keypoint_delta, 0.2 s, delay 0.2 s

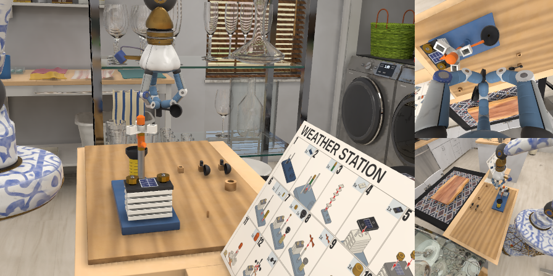R -104 223 1055, -1 100 6, 56 -4 82, 8, tips 0 -12 130, 11 6 131, -10 5 130. Base. Camera 1336, 1 27 96, 100 -3 0

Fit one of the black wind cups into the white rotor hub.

R490481446503498497485500489t500504498i493497495m507497496 B500500500
